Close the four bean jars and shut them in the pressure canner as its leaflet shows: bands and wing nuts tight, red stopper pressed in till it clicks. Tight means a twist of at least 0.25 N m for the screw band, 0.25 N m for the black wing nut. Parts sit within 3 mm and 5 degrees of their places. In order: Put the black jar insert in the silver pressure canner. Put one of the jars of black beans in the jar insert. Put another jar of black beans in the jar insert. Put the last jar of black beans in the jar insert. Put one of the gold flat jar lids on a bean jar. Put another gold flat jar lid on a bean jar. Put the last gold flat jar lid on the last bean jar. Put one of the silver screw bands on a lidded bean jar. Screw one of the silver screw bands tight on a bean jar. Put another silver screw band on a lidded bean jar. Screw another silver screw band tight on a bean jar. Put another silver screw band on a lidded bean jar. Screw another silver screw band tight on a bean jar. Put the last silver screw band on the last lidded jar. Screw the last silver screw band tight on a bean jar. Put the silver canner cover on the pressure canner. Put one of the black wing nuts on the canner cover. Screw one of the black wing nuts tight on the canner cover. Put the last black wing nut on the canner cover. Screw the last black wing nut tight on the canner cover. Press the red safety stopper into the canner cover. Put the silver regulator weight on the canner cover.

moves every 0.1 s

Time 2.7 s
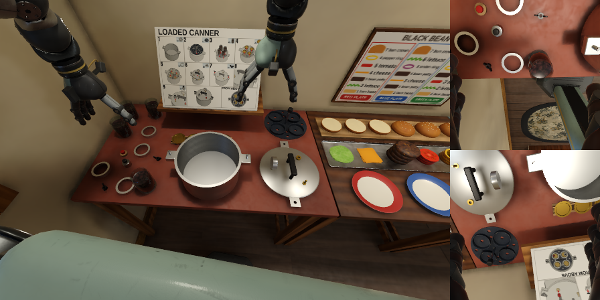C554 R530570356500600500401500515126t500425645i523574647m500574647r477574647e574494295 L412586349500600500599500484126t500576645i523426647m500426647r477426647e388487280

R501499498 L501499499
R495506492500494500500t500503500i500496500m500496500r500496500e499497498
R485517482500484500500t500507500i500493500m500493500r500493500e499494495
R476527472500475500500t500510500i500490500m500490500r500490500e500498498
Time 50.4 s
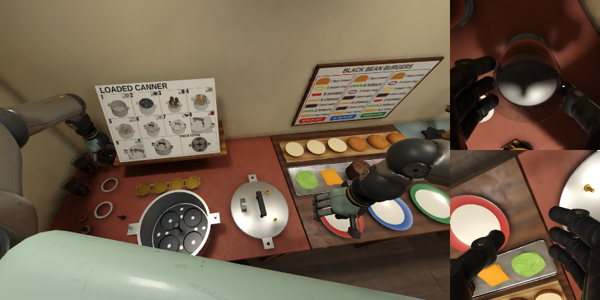C554 R585640294500600501402500521046t500470645i523532647m500532647r477533647e641537256 L361667371499600500563501578064t500542645i523462647m500461647r477463647e384558309

Lt500474494i500512498m500512498r500511498
Lt500476495i500512498m500513498
Lt500474493i500517497m500518497r500510498
Lt500475494i500519497m500520497
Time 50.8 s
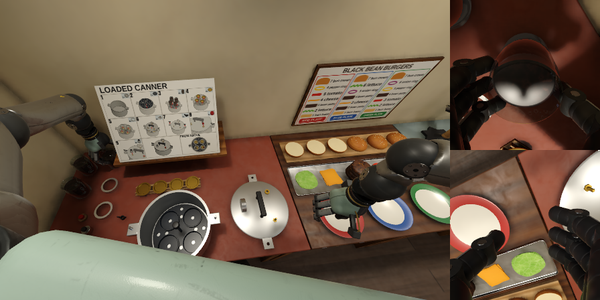C554 R585640294500600501402500521046t500470645i523532647m500532647r477533647e641537256 L361667371499600500563501578060t500538644i523461646m500460647r477474645e384558308

L500496497
L500484491r500503500
L501470483
L505462471
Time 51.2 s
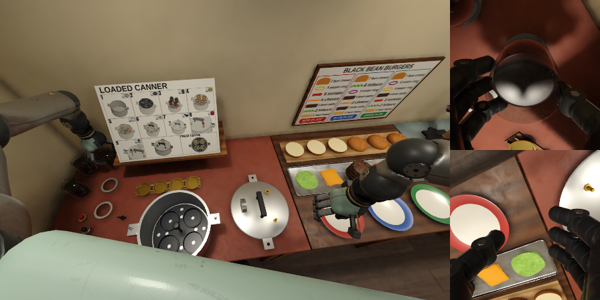C554 R585640293500600500402500521046t500470645i523532647m500532647r477533647e641537255 L361661367499600500563501578060t500538644i523462646m500460647r477475645e378553302

L510463462
L516467459
L520472459500500499500
L522476464
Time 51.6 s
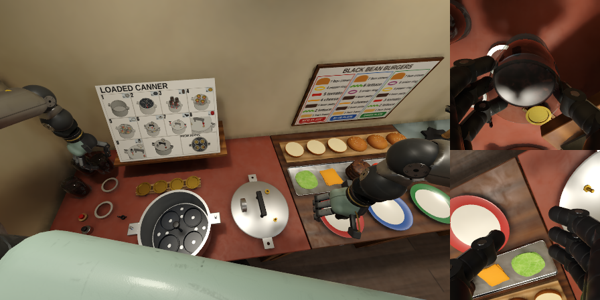C554 R585640294500600501402500521046t500470645i523532647m500532647r477533647e641537256 L367647351499600501563500578060t500538644i523462646m500460647r477475645e365546283

L523479469
L526480474
L527481476
L531481479
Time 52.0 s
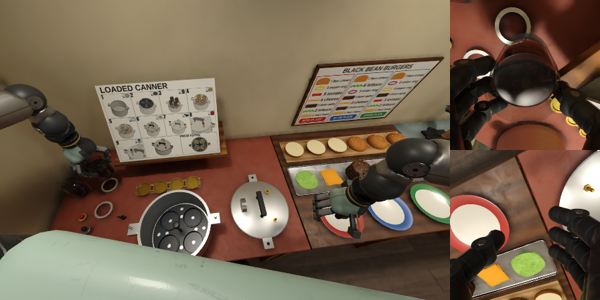C554 R585640294500600500402500521046t500470645i523532647m500532647r477533647e641537256 L378639339499600500563500578060t500538644i523462646m500460647r477475645e360546271

L533482483500499500500
L536483488
L538483492
L539484496
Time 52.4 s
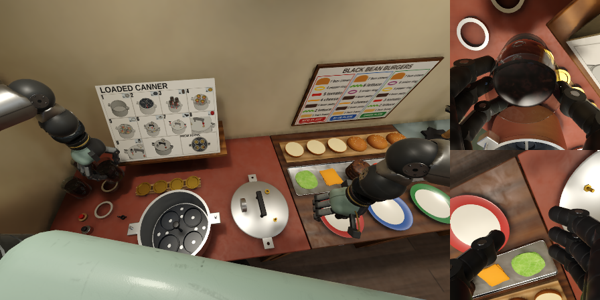C554 R585640294500600501402500521046t500470645i523532647m500532647r477533647e641537257 L393632334499600501562500578060t500538644i523462646m500460647r477475645e360546271

L539486500
Re499500501 L539488502e511489527
L539488505e513486529
L538488506e516484530
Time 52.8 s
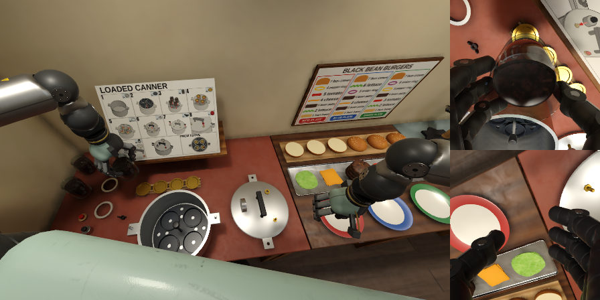C554 R585640294500600500402500521046t500470645i523532647m500532647r477533647e641537256 L408628335499600500562500578060t500538644i523462646m500460647r477475645e364542282

L538490505e517482530
L538489505e520479530
L539490505e522479530
L540491505e527479531
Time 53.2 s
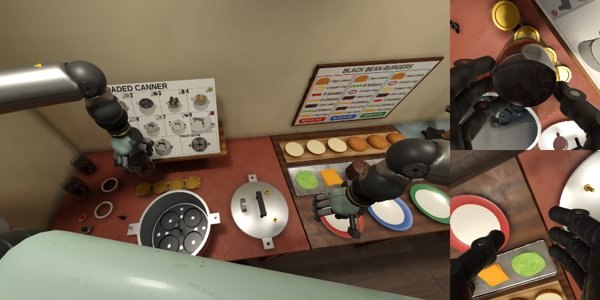C554 R585640294500600501402500521046t500470645i523532647m500532647r477533647e641537256 L424624338499600500562500578060t500538644i523462646m500460647r477475645e372533294

L541492504e528482530
L542492503
L544494502
L540496502
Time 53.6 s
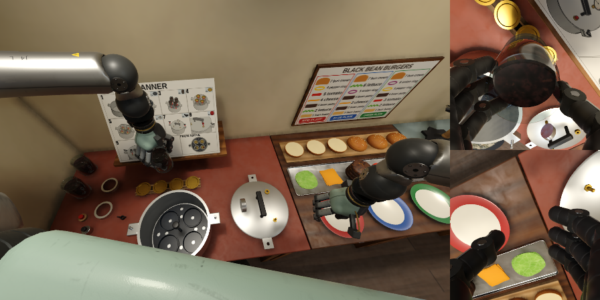C554 R585640294500600501402500521046t500470645i523532647m500532647r477533647e640537256 L445622340499600500562500578060t500538644i523462646m500460647r477475645e384527307

L533497501e527490520
L519497499e518490511
hold
L499498498
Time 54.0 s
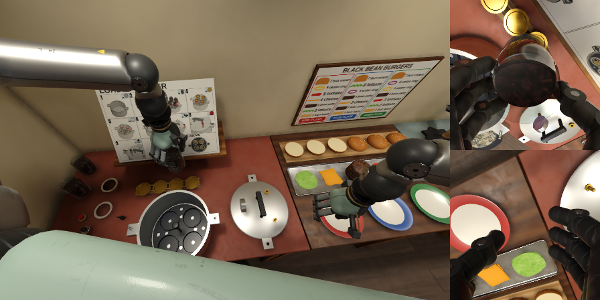C554 R585640294500600501402499521046t500470645i523532647m500532647r477533647e640537256 L454621340499600500562500578060t500538644i523462646m500460647r477475645e391524312

L498498499
hold
hold
hold
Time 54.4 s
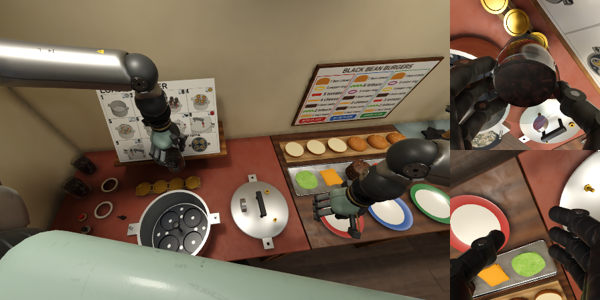C554 R585640294500600501402500521046t500470645i523532647m500532647r477533647e640537256 L454621341500600500562500578060t500538644i523462646m500460647r477475645e392524312

L499498499
L498498499
hold
hold
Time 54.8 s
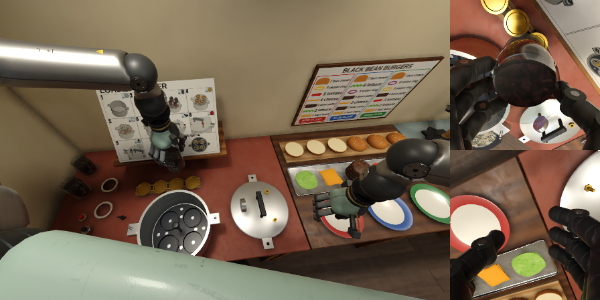C554 R585640294500600501402499521046t500470645i523532647m500532647r477533647e640537256 L454621341500600500562500578060t500538644i523462646m500460647r477475645e391524312

hold
B497498503
B487494513
Lt500476495r500504499 B474487526
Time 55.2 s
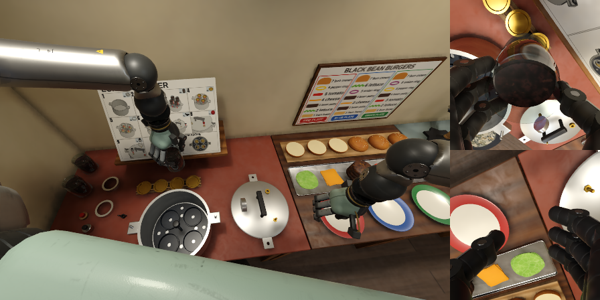C554 R585640293500600500402500521046t500470645i523532647m500532647r477533647e640537255 L454622340500600500562500578060t500538644i523462646m500460647r477475645e391524309

B462480538
B454476545
B449474549
B450474549
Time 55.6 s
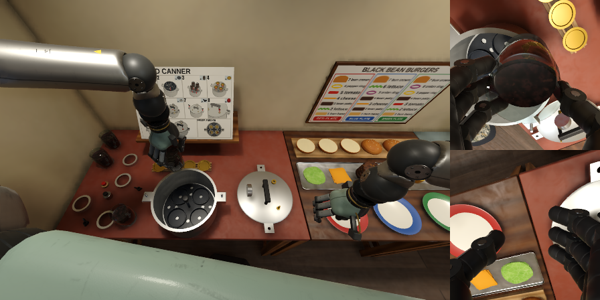C554 R585640293500600501402500521046t500470645i523532647m500532647r477533647e641537256 L454621340500600500562500578060t500538645i523462647m500461647r477476645e391524312

B456476545
B465481536
B477488524
B490495511
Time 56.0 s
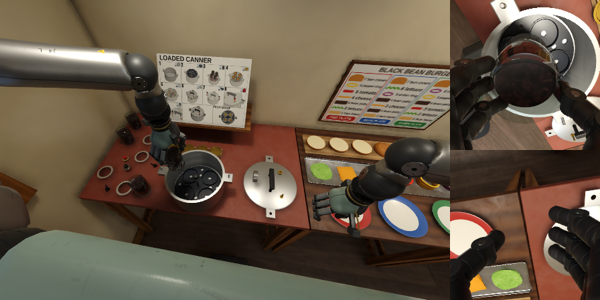C553 R585640295499600501402499521046t500470645i523532647m500532647r477533647e640537259 L454621342500600500562500578060t500538645i523462647m500461647r477476645e391524314

hold
hold
L503508514 B499500500
L510515523
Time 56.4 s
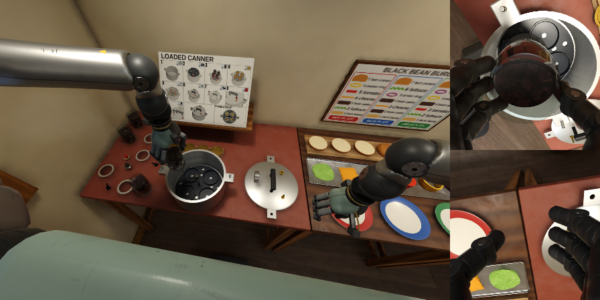C554 R585640294500600500402500521046t500470645i523532647m500532647r477533647e641537255 L455623343500600500562500578060t500538645i523462647m500461647r477476645e393525313

L512516524500500500500
L511514523
L506509515
hold
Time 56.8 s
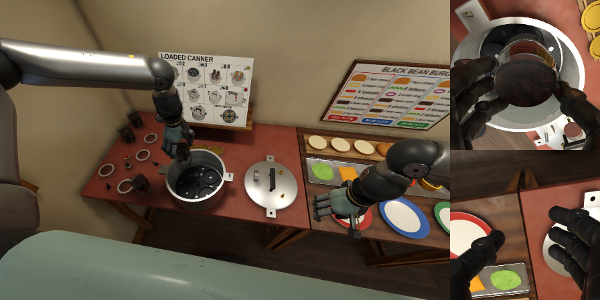C554 R585640294500600501402499521046t500470645i523532647m500532647r477533647e640537256 L459630354500600499562501578060t500539645i523462647m500461647r477476645e400529320

hold
hold
hold
hold
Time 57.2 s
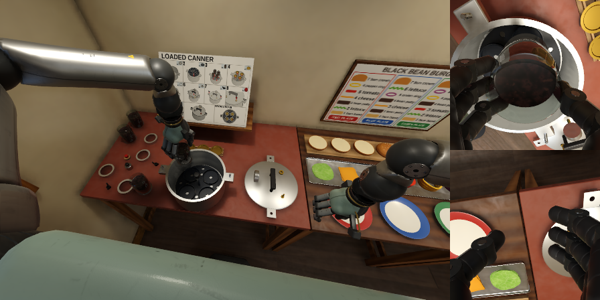C554 R585640294500600501402500521046t500470645i523532647m500532647r477533647e640537256 L459630353500600500562500578060t500539645i523462647m500461647r477476645e400529319

L504497496
L508497493
L506497494501499500500
hold
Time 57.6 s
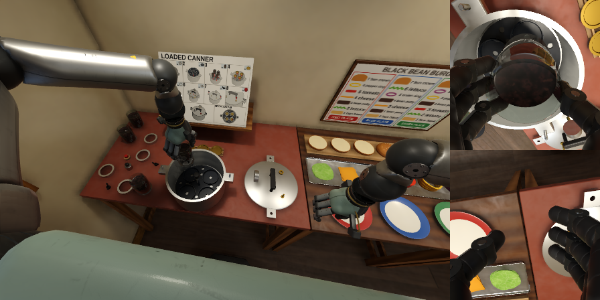C554 R585640294500600501402499521046t500470645i523532647m500532647r477533647e640537256 L461630352500600500562500579060t500539645i523462647m500461647r477476645e401528320

L499498498500500500500
L499498498
L500500499
L501511501
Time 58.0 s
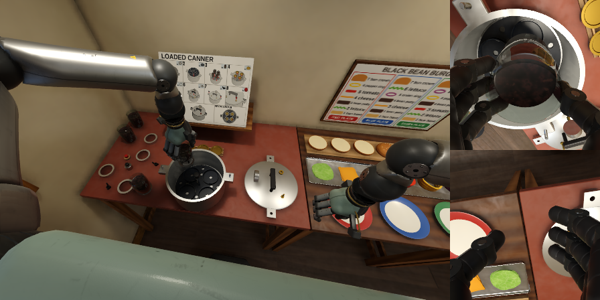C554 R585640294500600501402499521046t500470645i523532647m500532647r477533647e640537256 L461630352500600500562500579060t500539645i523462647m500461647r477476645e401529320

L501523502
L500533501e510517508
L500537500e511520508
L500539499e509521507
